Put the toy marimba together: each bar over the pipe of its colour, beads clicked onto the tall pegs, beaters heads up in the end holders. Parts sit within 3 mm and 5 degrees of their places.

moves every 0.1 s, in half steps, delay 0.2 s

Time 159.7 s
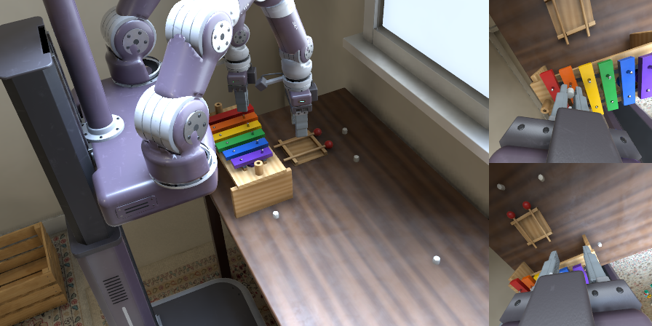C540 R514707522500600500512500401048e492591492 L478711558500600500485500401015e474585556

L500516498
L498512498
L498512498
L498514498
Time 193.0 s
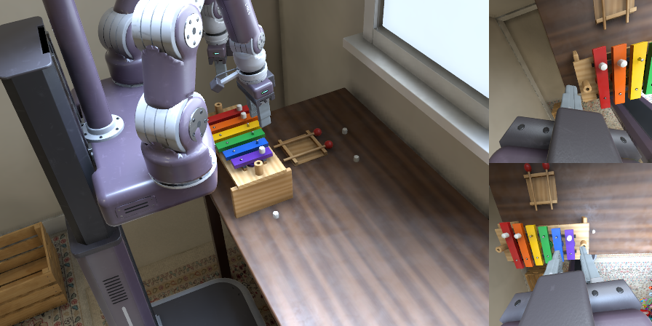C540 R490686513505599510554506416036e471568474 L463704586500600500493500400000e454579574

R514524429497462492500
R512564443497462492500
R507586461497460494500
R506586473497460494500
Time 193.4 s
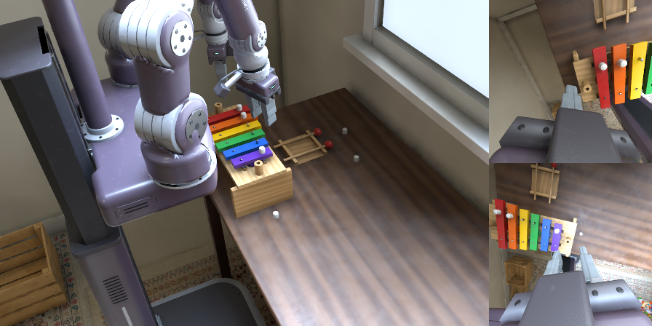C540 R492685499507599511575502434036e473567469 L463704585500600500493500400000e454579574

R505586478499460492500
R504584482499462492500
R504582484499462492500
R504582488499460492500
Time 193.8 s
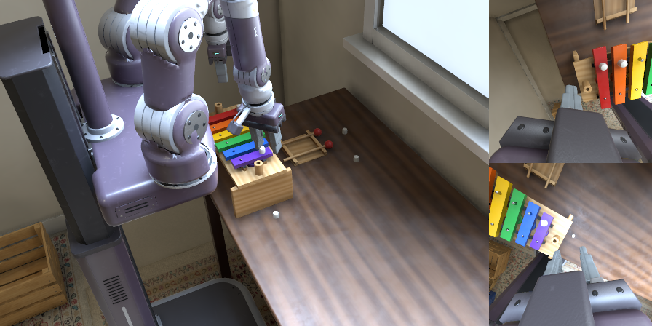C540 R494702494508599512591497459036e482579478 L463704586500600500493500400000e454579574

R501584492501460494500
R501588494503462496500
R499594494508464503500
R496598497515468508500
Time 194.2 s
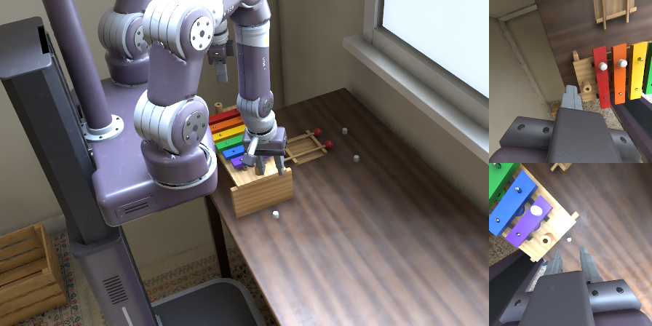C540 R494719493509599514599493486036e490596484 L463704586500600500493500400000e454579574

R496586499517474510500
R496566499517480508500
R496544499514486504500
R496528497508492501500
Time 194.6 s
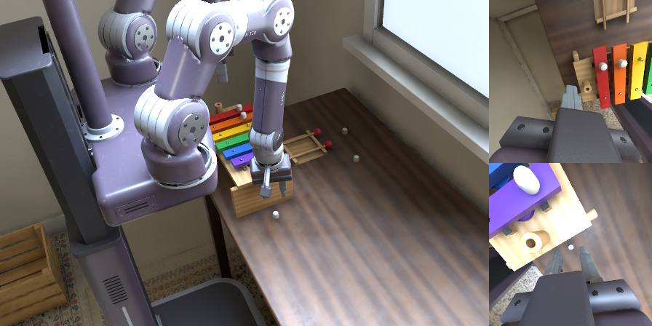C540 R494737493499597524600499507036e501614484 L463704585500600500493500400000e454579574

R498516498504496501500
hold
hold
hold
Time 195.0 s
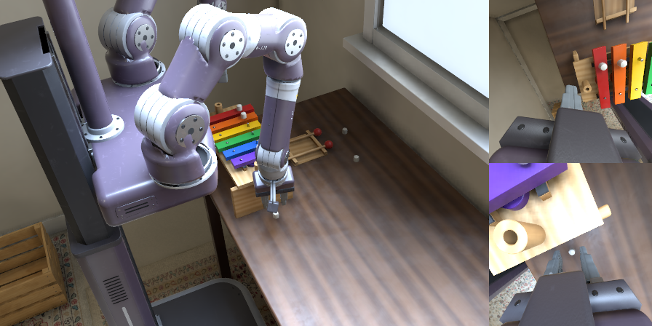C540 R493742493496596529599500513036e503619482 L463704585500600500493500400000e454579574

hold
R498516498
R498530498
R500540498
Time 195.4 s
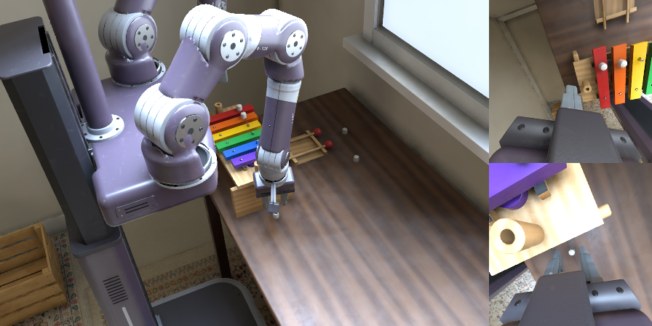C540 R493743493496596529599500513036e503620482 L463704585500600500493500400000e454579574

R500540498
R500534498
R500524498
R500516500
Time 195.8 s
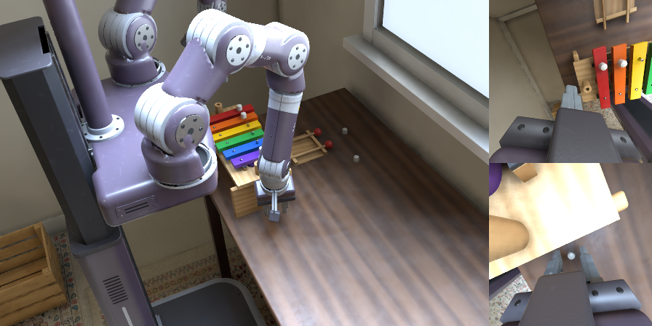C540 R493751493496596529599500513036e504628483 L463704586500600500493500400000e454579574

hold
hold
R500502498
hold
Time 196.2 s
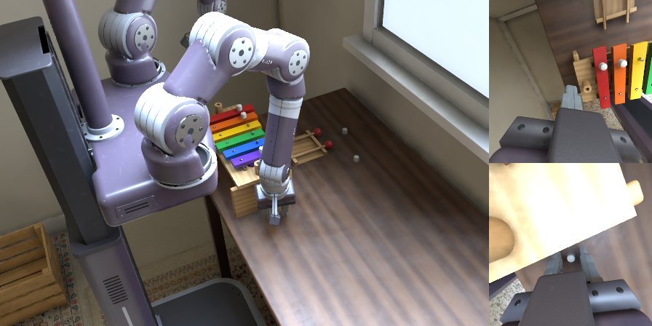C540 R494753493496596529599500513036e504630483 L463704586500600500493500400000e454579574

R498502498
R498502498500500500464
hold
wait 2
R500498498
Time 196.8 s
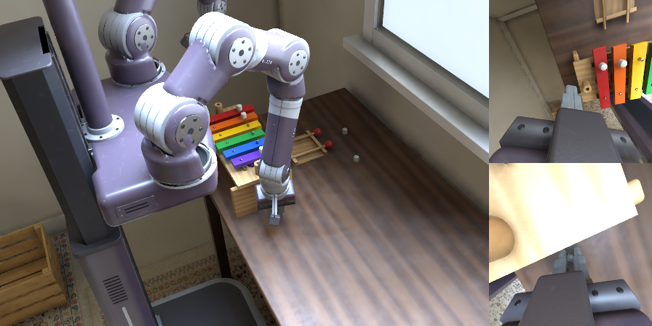C540 R493753493496596529599500513015e504630483 L463704586500600500493500400000e454579574

R500480498500502500500
R498458500500504500500
R498432502500508500500
R498414502500514500500
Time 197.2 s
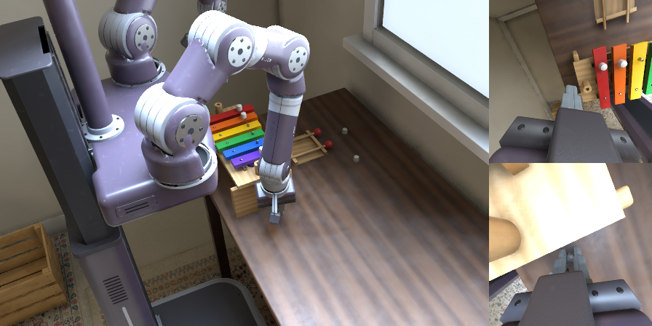C540 R494748493497596529599500511015e503625483 L463704586500600500493500400000e454579574

R497400506500518500500
R494392511502520502500
R493388521502520502500
R490392527500520502500
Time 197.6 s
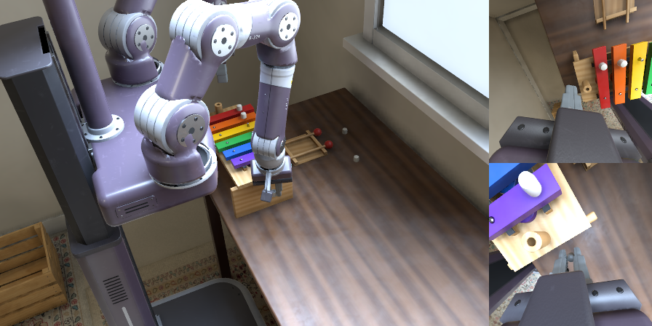C540 R494728495501596530600499499015e498604482 L463704586500600500493500400000e454579574

R489396537500520502500
R487402547500520502500
R483410562500520500500
R479426576502520500500
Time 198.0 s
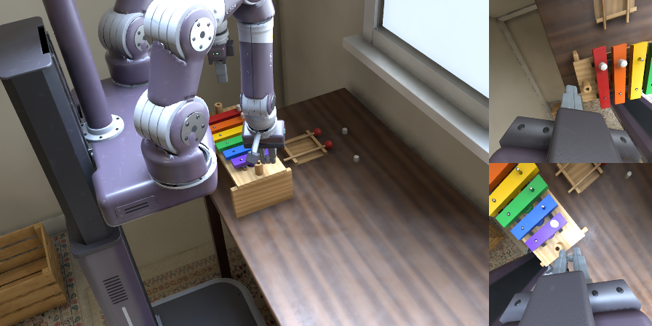C540 R492705502505596529599500485015e485582480 L463704585500600500493500400000e454579574

R477460590502520500500
R479496596502520502500
R481534576502518502500
R485560550502514500500e489554549
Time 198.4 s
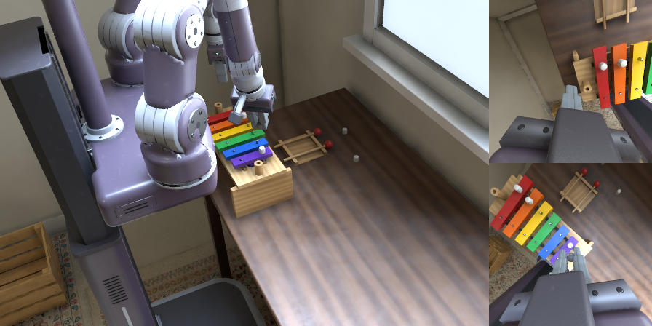C540 R488696520509596528596500470015e474576483 L463704585500600500493500400000e454579574

R491562523502510500500
R497548508500508500500
R498534500
R498524498500502498500
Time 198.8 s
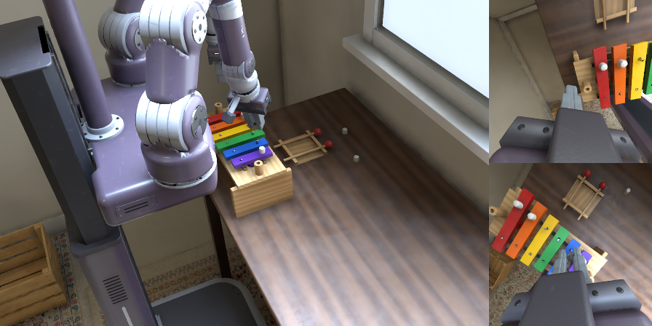C540 R486707528511596527593500462015e473586492 L463704586500600500493500400000e455579574

R498516498
R500510498
hold
R501504496
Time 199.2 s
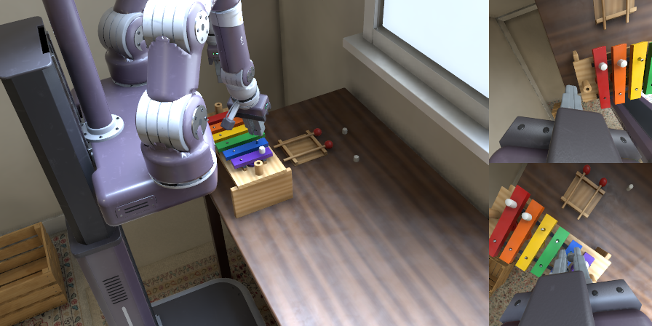C540 R486710528512596527592499462015e473589494 L463704586500600500493500400000e455579574

hold
hold
R498502498
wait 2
R498514498
R496524499
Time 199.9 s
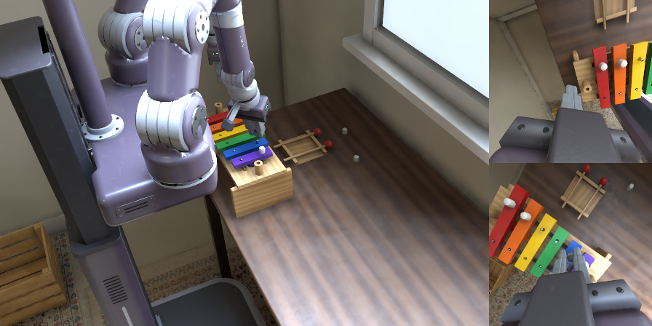C540 R486711528512596527592499462015e473589495 L463704586500600500493500400000e455579574

R496524499
R498516498502500500500
R499514496
R498514498
